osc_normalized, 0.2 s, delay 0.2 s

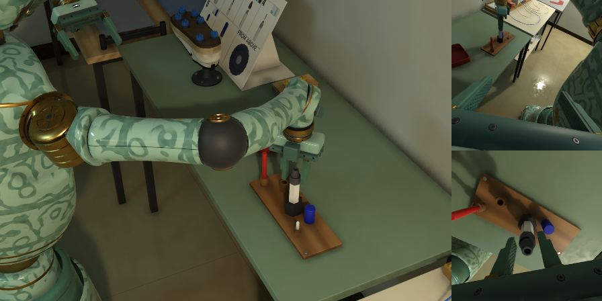R 516 -453 119, 0 0 -100, 39 -92 0, 36. L 353 51 325, -6 -83 -55, -100 4 5, 110. Camera -307 -1134 1027, 53 58 -62, 73 -69 -3

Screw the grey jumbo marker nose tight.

[-0.006, 0.001, -0.003, 0.000, 0.001, 0.006, 1.00, 0.000, 0.000, 0.000, 0.000, 0.000, 0.000, -1.00]
